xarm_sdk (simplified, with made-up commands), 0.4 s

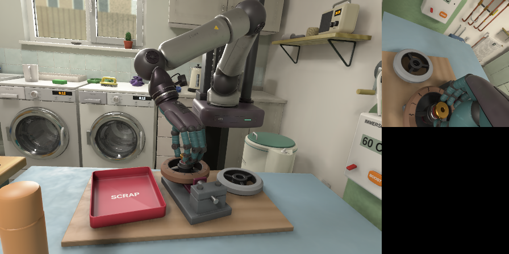R 539 -227 100, 0 0 -100, 68 74 0, 34, tips 15 23 125, 21 71 125, 3 71 125, -13 71 121, -28 73 109. Camera 1079 -318 330, -95 17 -28, 16 99 7
arm.set_servo_cartesian([538.6, -227.3, 99.8, -179.9, 0.1, 137.5])
arm.set_gripper_position(297)
arm.move_thumb(15.1, 22.5, 124.6)
arm.move_index(21.1, 70.7, 125.2)
arm.move_middle(3.5, 71.5, 125.4)
arm.move_ring(-12.6, 71.4, 121.2)
arm.move_little(-28.1, 73.3, 108.8)

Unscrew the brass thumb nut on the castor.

arm.set_servo_cartesian([537.4, -228.0, 100.2, -179.8, 0.0, 79.0])
arm.set_gripper_position(300)
arm.move_thumb(15.0, 22.6, 124.6)
arm.move_index(21.2, 71.2, 125.2)
arm.move_middle(3.5, 71.6, 125.4)
arm.move_ring(-12.6, 71.0, 121.2)
arm.move_little(-28.0, 73.3, 108.8)
